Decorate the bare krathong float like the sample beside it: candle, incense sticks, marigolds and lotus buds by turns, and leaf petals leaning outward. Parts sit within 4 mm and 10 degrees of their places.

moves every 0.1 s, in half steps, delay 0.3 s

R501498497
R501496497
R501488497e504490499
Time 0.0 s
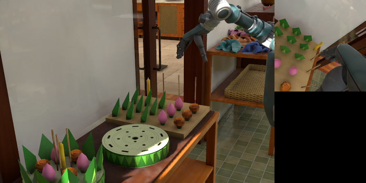C519 R551583584499600500419500559096t515488623i521606624m504606625r487607622l472604602e639570601

R499476496e504476499
R499464496e504464499
R499454496e503460501
R501446497e500456500
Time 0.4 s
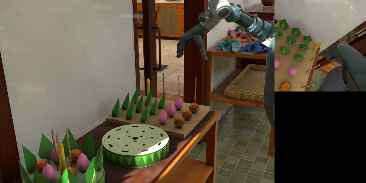C519 R551580584499600500419500559096t515488623i521606624m504606625r487607622l472604602e639567601

R501446497e500454500
R501450497e503454501
R501454497e504456499
R501456497e504458499
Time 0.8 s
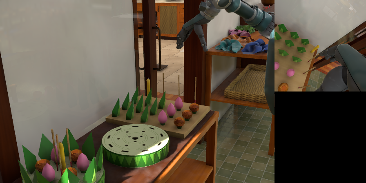C519 R551570584499600500419500559096t515488623i521606624m504606625r487607622l472604602e639558601

R501458497e503462501
R499458496e503460501
R499456496e504456499
R501456494e507456500
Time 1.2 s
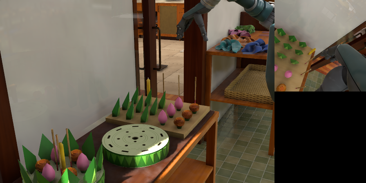C519 R551560584499600500419500559096t515488623i521606624m504606625r487607622l472604602e639549601

R502456496e504460499
R501464497e503468501
R501462497e503464501
R499456496e504458499
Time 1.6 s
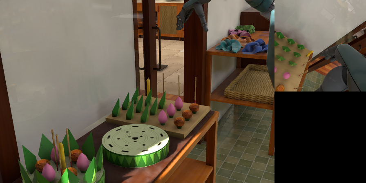C519 R551550584499600500419500559096t515488623i521606624m504606625r487607622l472604602e639539601

R499458496e503462501
R501460497e504464499
R501462497e504462499
R501468497e507464500
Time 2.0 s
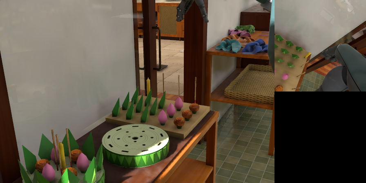C519 R551543584499600500419500559096t515488623i521606624m504606625r487607622l472604602e639531601

R501478494e509472499
hold
hold
hold
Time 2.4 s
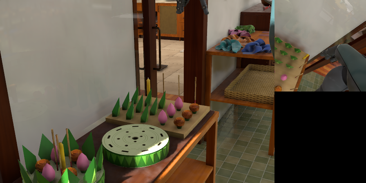C519 R551536584499600500419500559096t515488623i521606624m504606625r487607622l472604602e639524601

hold
hold
B502504503
R501498497 B509514513
B518528525
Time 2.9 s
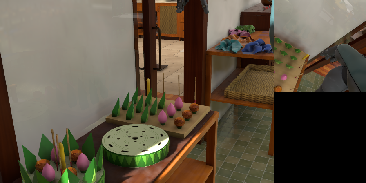C519 R551536584499600500419500559096t515488623i521606624m504606625r487607622l472604602e639523601

B524539534
B525542536
B521535531
B513521519
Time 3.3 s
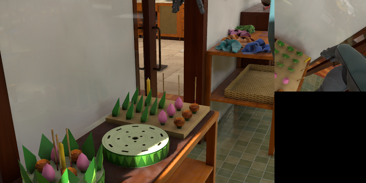C519 R539536578499600499417499555096t515488623i521606624m504606625r487607622l472604602e620523598

hold
hold
hold
hold
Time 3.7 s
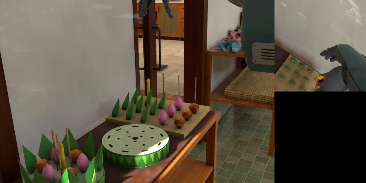C519 R514536563500600500412500548096t515488623i521606624m504606625r487607622l472604602e602523593

hold
hold
hold
hold
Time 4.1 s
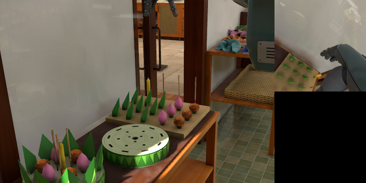C519 R517536565499600499413500549096t515488623i521606624m504606625r487607622l472604602e603523593

hold
hold
hold
Rr500499500
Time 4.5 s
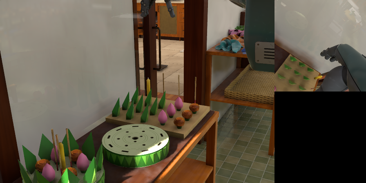C519 R517536565499600500413500549096t515488623i521606624m504606625r487607622l472604602e603523593

Ri501500500m501500500r500482501l500495503
Ri502500500r501452490l503467506
Ri502500500m502500500r502438461l507440489
Rr502456449l507443460
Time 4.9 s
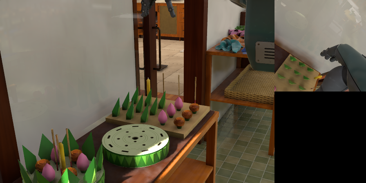C519 R517536565499600500413500549096t515488623i521606624m504606625r487606622l472604602e603523593

Rl502470455
Rr501498481l500495470
Rl500501489
Rr500500495l501500496
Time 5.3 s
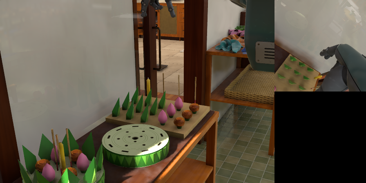C519 R517536565499600500413500549096t515488623i523606624m506606625r489541579l478539580e603523593

R499498498l501500498
R496498500502498504500
R488496504505496506500
R481494507509494509500
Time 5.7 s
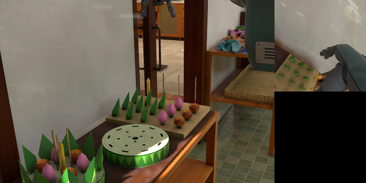C519 R517536565499600500413500549096t515488623i523606624m506606625r490540567l478539561e603523593

R474492511511492513500
R468492516514490515500
R463488520520486519500
R461484524524484522500
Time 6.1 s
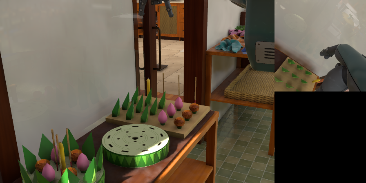C519 R513535567494600504411493545096t515488623i523606624m506606625r490540566l479539560e603524593

R455480527529482523500
R452476530535480525500
R452470530542478526500
R452466530548478525500
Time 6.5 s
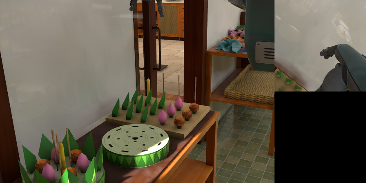C519 R505532573479596517409475534096t515488623i523606624m506606625r490540566l479539560e604526593

R454460529555476526500
R456458524562474525500
R462458519570474524500
R465458511576472523500
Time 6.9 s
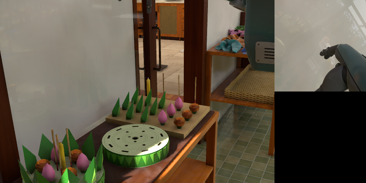C519 R493525581458581541413452507096t515488623i523606624m506606625r490540566l479539560e605528593

R470460502581472520500
R475464490589472518500
R480474474595470516500
R485484461600470513500
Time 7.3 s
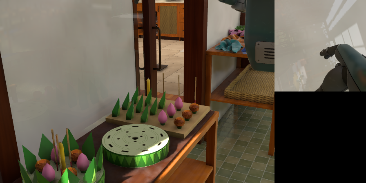C519 R484515586437544564425446463096t515488623i523606624m506606625r490540566l479539560e607531593

R491496451606470512500
R497502448614474513500
R502506450618480513500
R502512450621484514500
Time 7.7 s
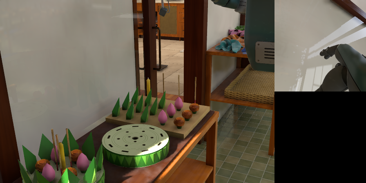C519 R480509580421490561442481421096t515488623i523606624m506606625r490540566l479539560e610533593

R505524451621486514500
R506544453619484510500
R508560458620484508500e506508499
R511576468618482504500e504512498
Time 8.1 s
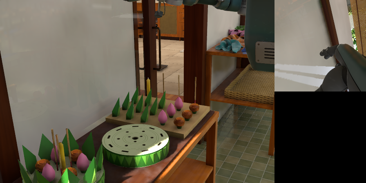C519 R480509569419445518451547426096t515488623i523606624m506606625r490540566l479539560e611534593

R513592480616480500500
R514602493614478497500
R518610509610476492500e502506499
R522612522606476488500e502506499
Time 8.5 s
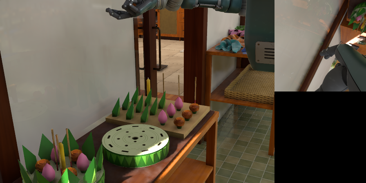C519 R482524559423450459454587482096t515488623i523606624m506606625r490540566l479539560e612535593

R528610538599476484500e506506499
R532604551595476480500e502504499
R537596562589476476500e502504499
R539586570583478474500e502504499
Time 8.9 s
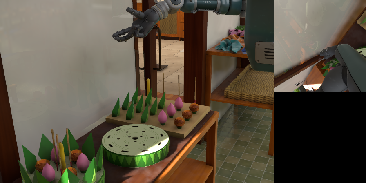C519 R486550562433503426456579543096t515488623i523606624m506606625r490540566l479539560e613536592

R544576574577480471500e502504499
R544564576570482470500e500500500
R545552578564484471500e502504499
R544538576556486470500e502504499
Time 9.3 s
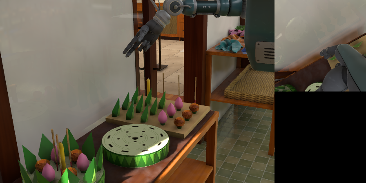C519 R496574579454565439456543579096t515488623i523606624m506606625r490540566l479539560e614537592

R545530569552488470500e500500500
R541522560544490472500e500502500
R538514555539492474500e502506499
R532508547533492477500
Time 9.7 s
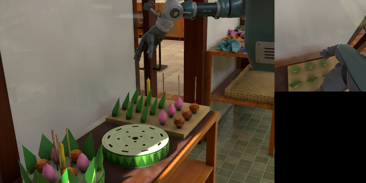C519 R505584595474590465454520586096t515488623i523606624m506606625r490540566l479539560e614537592

R528504539526494480500
R523502529520498486500
R519500520514498488500
R511498513510498493500
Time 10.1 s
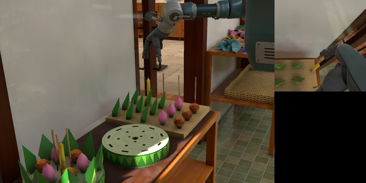C519 R513587608493599490450505587096t515488623i523606624m506606625r490540566l479539560e614537592

R505498506505500497500
hold
hold
hold
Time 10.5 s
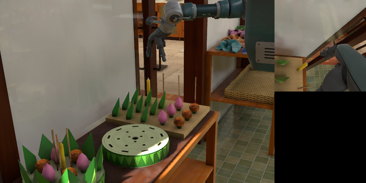C519 R517588613500600499449500586096t515488623i523606624m506606625r490540566l479539560e614537592

hold
R500498496
R501496493
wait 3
R489500510t500505501i500492501m500495500
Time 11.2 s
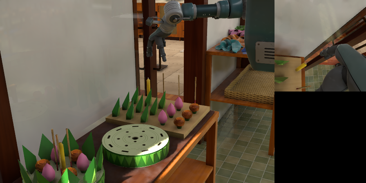C519 R517588613500600500449500586096t515488623i523606624m506606625r490540566l479539560e614537592

R477504525t500510501i500486501m500489500
R460526545502500499500t500511501i501486501m500488500
R454550556t500513500i501489500m500488500
R465556542t500512500i500489500m500488500
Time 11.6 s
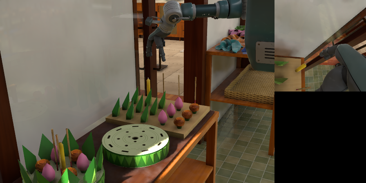C519 R515588615500600500449500586091t515493624i523597626m506601625r490540566l479539560e612537592

R484544521t500512500i500489500m500488500
R496524506t500513500i500489500m500488500
Rt500512500i500488500m500488500
Rt500510500i500495500m500488500
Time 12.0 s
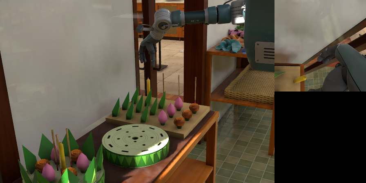C519 R507599625500600500449500586057t515510624i524581626m506584625r490540566l479539560e603542591

R500498496500500500500t500508500i500495500m500495500
Rt500502500i500497500m500496500
R501498497t500503500
Rt500504499i500496499m500496499l500500499
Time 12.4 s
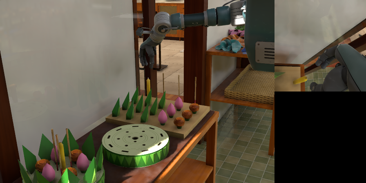C519 R507599625500600500450500586036t515521624i524573626m506572625r490540566l479539560e603542591

Rt500501500i500499500m500499500
Ri500501500
Rt500499500
Ri500501500l501500500
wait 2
R500522496
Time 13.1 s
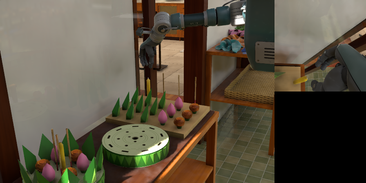C519 R507599625500600500450500586031t515524624i524570625m506570625r490540566l479539559e603542591

R502546495
R502560495
R500558496
R500556496
R502552495
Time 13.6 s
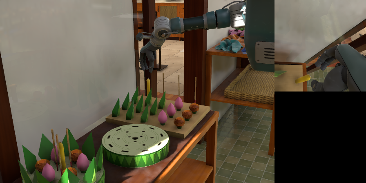C519 R507607625500600500450500586031t515524624i524570625m506570625r490540566l479539559e602545590

R502546495
R501536497
R502520499
hold
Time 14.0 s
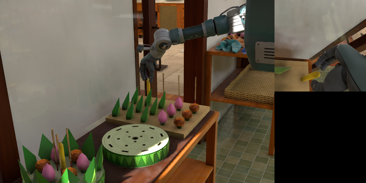C519 R507619624500600500450500586031t515524624i524570625m506570625r490540566l479539559e600549589

hold
hold
hold
Rt500502500i500497500m500497500
Rt500504500i500495500m500495500
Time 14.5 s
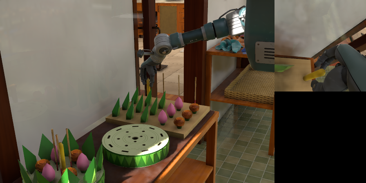C519 R507622624500600500450500586030t515524624i524569625m506569625r490540566l479539559e600551589

Ri500495500m500495500
Rt500503501i500495500m500495500
Rt500503500i500495500m500495500
Rt500504500i500495500m500495500
Rt500505500i500494500m500495500
Ri500494500m500495500
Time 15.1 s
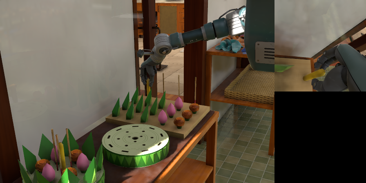C519 R507622624500600500450500586021t515528624i524564626m506563625r490540566l479539559e600551589

Rt500504500i500494500m500495500
Rt499500500i500494500m500497500
Rt500504499i499498499m500499499
Rt500506498m500498498r500500498l500500498
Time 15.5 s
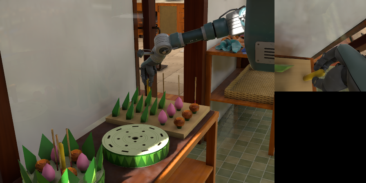C519 R507622624500600500450500586011t515532625i524557626m506558626r490540566l479539559e600551589

R500494496t501507498r500500497
R500474496l500500498
R501448497t500504499i500497499r500500497l500501498
R501420497
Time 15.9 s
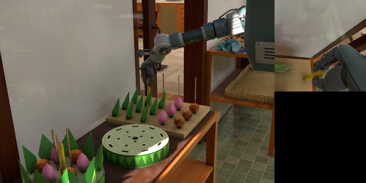C519 R507622624500600500450500586009t515532624i524556626m506557625r490540565l479539558e600550589

R501402493
R496394473
R494400447
R488426412
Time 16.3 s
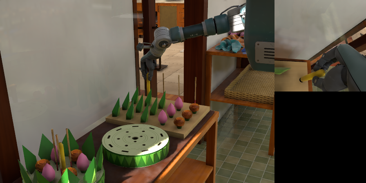C519 R507609624500600500450500586009t515533624i524556626m506557625r490540562l478540556e602545591

R485458385
R483486370
R482498368
R483506370
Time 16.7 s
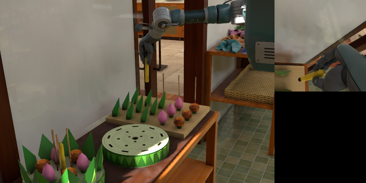C519 R505591611500600500450500586009t515532624i524556625m506557625r490540561l478540556e602541591

R483506370
R483506370
R482506368
R482506368
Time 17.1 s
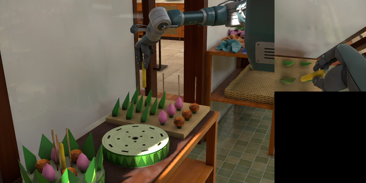C519 R502591584500600501450499586009t515532624i524556625m506557625r490540561l478540556e592545589

R483504370e414492471
R484504369t501505499r500501499l501500499e405458471
R483502370e400442465
R483504370497500499500e394436448
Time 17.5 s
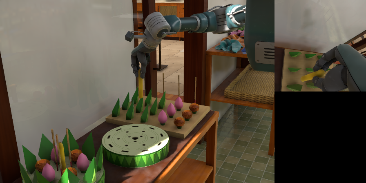C519 R498592557500600500450500586009t515532624i524556625m506557625r490540561l478540556e576548583

R484508374e397436437
R485518385e410456431
R488530403e425472430
R494540443500500500500e458496456
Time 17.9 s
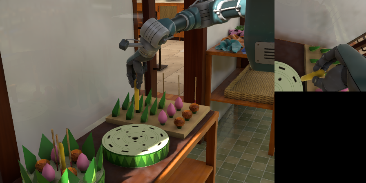C519 R494594530500600500450500586009t515533624i524556625m506557625r490541561l479540555e553535573

R498542479e483510479
R504528498e497512495
Re504510503
hold
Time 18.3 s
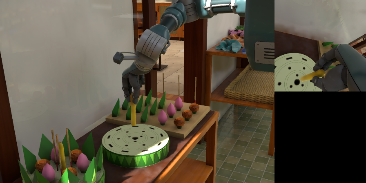C519 R492601513500600500450500586009t515533624i524556625m506557625r490541561l479540555e543533562

hold
R500512496499500498500
R501526497498500496500
R502532499
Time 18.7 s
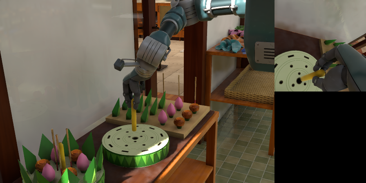C519 R492603514500600500450500586009t515533624i524556625m506557625r490541561l479540555e543534563

R502530499
R501530497
R501526497
R501526497
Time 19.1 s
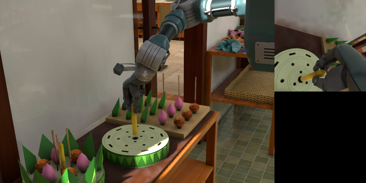C519 R492608514502600499450502586009t515533624i524556625m506557625r490541561l479540555e543537562

R501524497
R501514497
hold
hold
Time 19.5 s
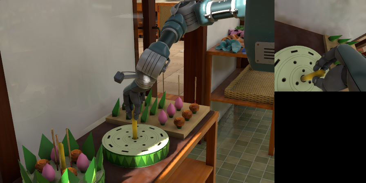C519 R492614514502600499450502586009t515533624i524556625m506557625r490541561l479540555e543540561

R501500497t501504499i499498499m500498499
R501502497t500501500i500499500m500499500
R501500497t500499500i500501500m500501500
Rt500499500i500501500m500502500
R501498497t500498500i500502500m500502500
R501496497t500497500i500503500m500503500
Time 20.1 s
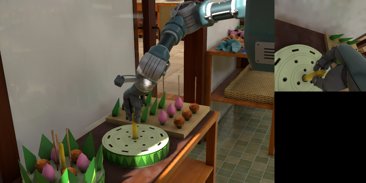C519 R492615514502600499450502586010t515532625i524556626m506557625r490541561l479540555e543540561

Rt500495500i500507500m500507500r500500501l500500501
R501490497t500492500i500512500m500510500r500500502l500500502
R501466497t500495500r500499503
R501442497m500505500r500499503l500500502
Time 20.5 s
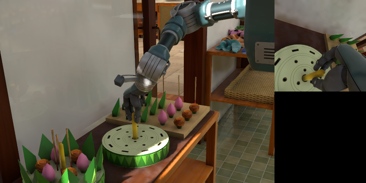C519 R492615514502600499450502586017t515529625i524560626m506561625r490541561l479540555e543540561

R501436497r500500502l500500502
R501446497r500500502
R501468497
Rl500499501
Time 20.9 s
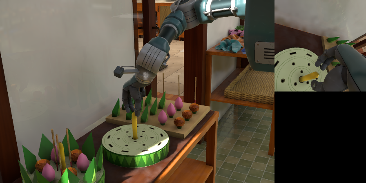C519 R492604514501600499450502586031t515523625i524570626m506570625r490540564l478540558e543535563

Rr500500501
hold
hold
hold
hold
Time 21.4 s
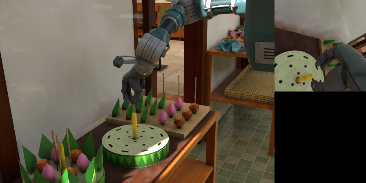C519 R492601514502600499450502586032t515523625i524570626m506570625r490540566l478539559e543532563

hold
R501500497
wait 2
R501500497t500499500i499502500m500499500
Rt500492501i498510502m499491494
Rt500479502i497523502m499478478
Rt500470499i494528499m500478463
Rt500473497i493524496m500484459
Ri497514496m500496475
Ri497506498m501498490
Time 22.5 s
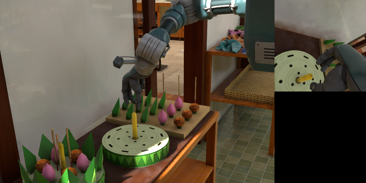C519 R492601514502600499450502586046t515509627i522587628m506553611r490540566l478539559e543532563

Rm501500495
hold
R502484499500502500500t500505501i499494501m500500497
R506458504500504500500t500510501i500489501
